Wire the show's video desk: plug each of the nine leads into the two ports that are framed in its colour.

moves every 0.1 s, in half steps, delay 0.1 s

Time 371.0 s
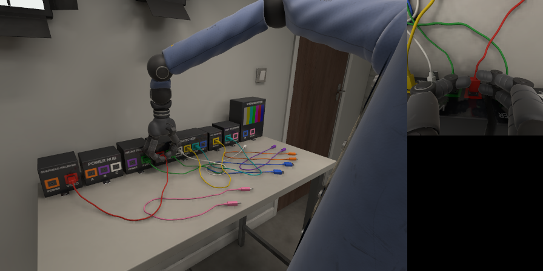C519 R459595453498600504420500440011t500481659i515511660m485518661e559458445

Rt500515492i500489494m500486493
hold
hold
R493498505t500521487i500484491m500481490
R490498510502500501500t500524484i500481488m500478487
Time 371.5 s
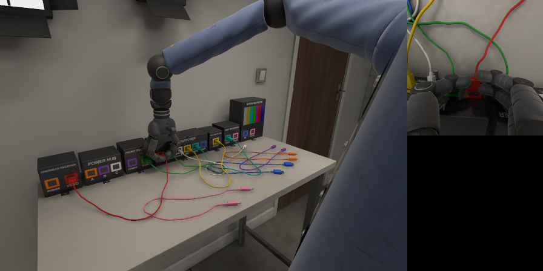C519 R458595453497600504420500440011t500481659i515511660m485518661e558459445

R489498514
R488496516t500525484i500481489
R488494516
R489494514
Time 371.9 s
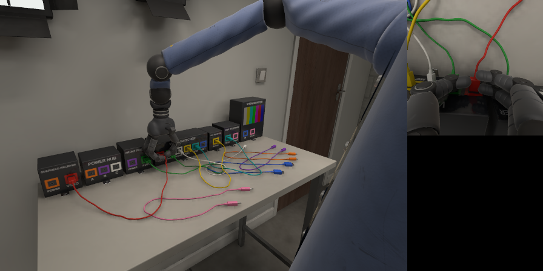C519 R458595455497600505420501440010t500481659i515510659m485517661e558459445

R487498513
R489500511
R492500507
R496498502
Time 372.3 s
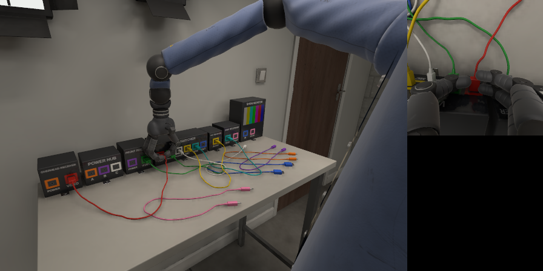C519 R458595455497600505420501440010t500481659i515510659m485517661e557459445

hold
R496498502
hold
hold
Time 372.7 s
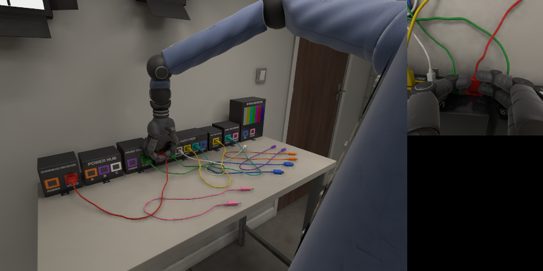C519 R458595455497600505420501440010t500481659i515510659m485517661e558459446

Rt500522485i500484491m500480489
Rt500512492i500495496m500490494
Rt500499498i500508500m500502498
Rt500495500i500513501m500506499
Rt500494501i500514502m500506500
Rt500494501m500506500
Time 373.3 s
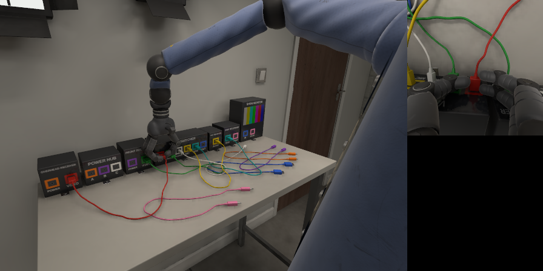C519 R457595455497600505420501440018t500479657i515519659m485519659e558459446

Ri500502501m500506501
Rt500495502i500499500m500506501
R500488497t500493503i500501500m500509502
R503470490t500492503m500510502
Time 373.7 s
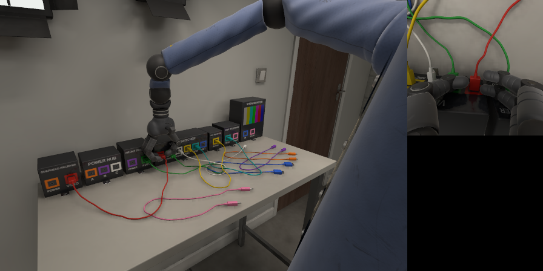C519 R457594455497600505420501439024t500476657i515524660m485522659e558459445

R523456477500502500500t500502500i500499499m500499500e525472497
R551450461500506500500t500511497i500494498m500491498e548464500
R582458473502512501500t500519492i500488495m500484494e579474509
R604476510502522501500t500499500i500500501m500499500e600494518
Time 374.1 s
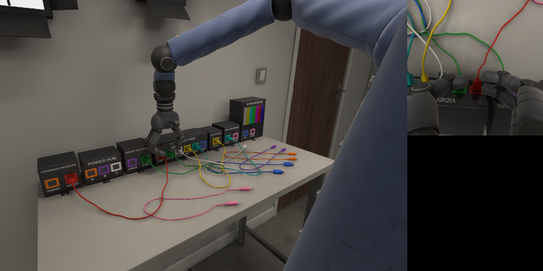C519 R464586450497600506419501442020t500478657i515521659m485522659e564453445

R616492543500530500500t500503499i500496499m500497499e608510521
R617498559500532500500t500493504i500504503m500505503e609510517
R614498562500532500500e605510511
R613498560502532501500t500496502m500503502e603512507
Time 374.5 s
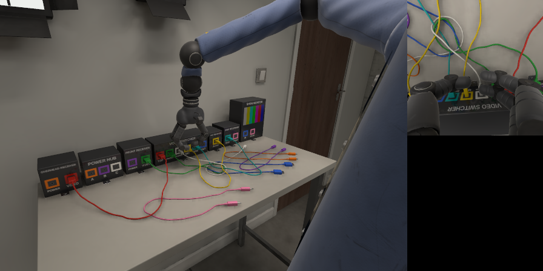C519 R488585460497600507408500460017t500480657i515519659m485520659e587452449

R613496560503532500500e603516505
R614496559503530500500i500501500e600516499
R614496559503530500500e598518495
R613496560503532500500e592520493
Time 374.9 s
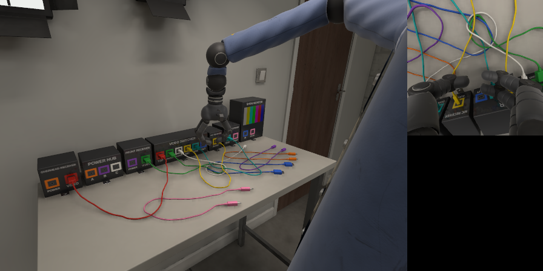C519 R512585473498600509402499482022t500477659i515521660m485521660e610454449

R611502562501532498500e596544497
R608510560501530498500e592560499
R597522551503528500500e575548495
R581530543504526498500e552534495
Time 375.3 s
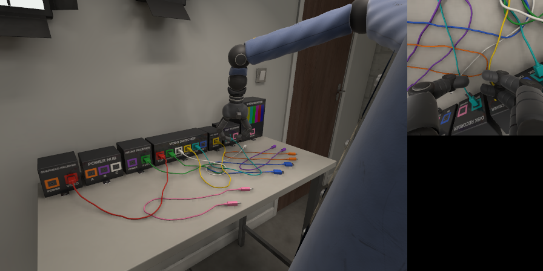C519 R536586487500600510400499504022t500477659i515521660m485521660e631462448

R556532529502520497500
R535530517501512498500
R518520509501506498500
hold
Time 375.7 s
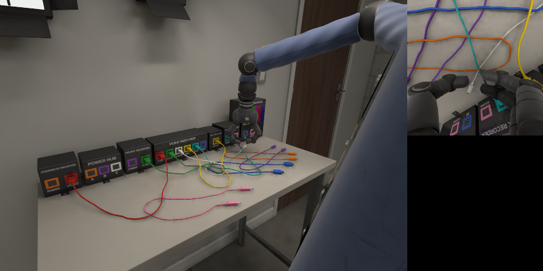C519 R547593493502599510401500517022t500477659i515521660m485521660e640468447

R501498498
hold
hold
R500494503500488500500t500494500i500506500m500506500
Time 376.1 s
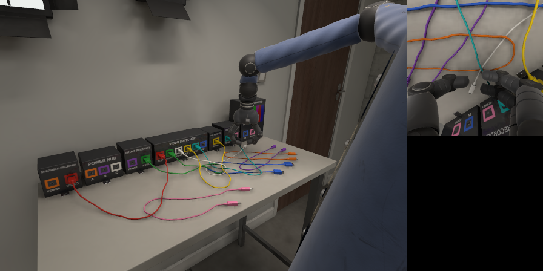C519 R548594493502599511402500517022t500477659i515521660m485521660e640468447

R502490507498474499500
R505486514497458498500e504508501
R508484519497444495500e502518504
R510486523495436493500e498508503
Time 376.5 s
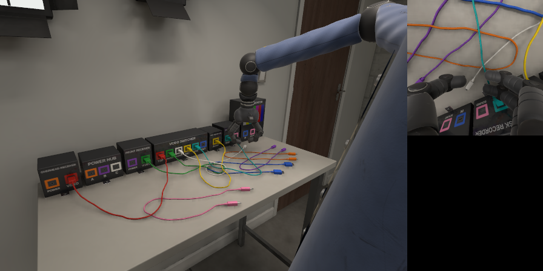C519 R548592496501600509400501494033t500471659i515527660m485527660e641468447

R509490525496432492500
R506496525499430492500
R507510523499430492500
R507520523499432492500e487522510
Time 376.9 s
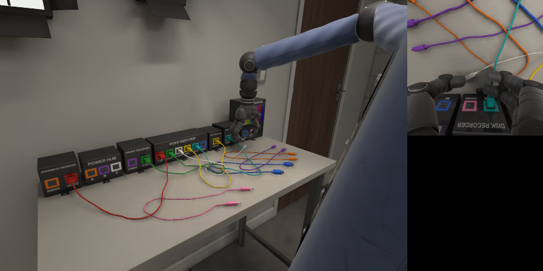C519 R550592502502600507415506447034t500471659i515527660m485527660e639468448

R508524522501434493500e490526510
R510524520503442492500
R506524515502452494500
R501530508501470496500e493530509
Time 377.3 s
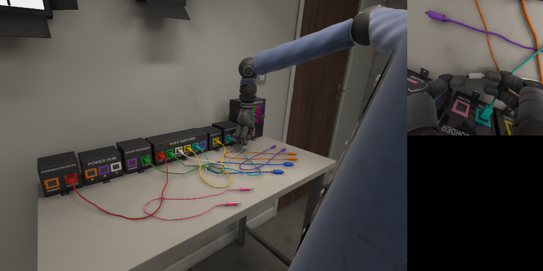C519 R552598507504600509448509415034t500471659i515527660m485527660e637471449

R502536501501486498500e503546510
R516528492e519536502
R528512487e529522495
R534500479e536512490
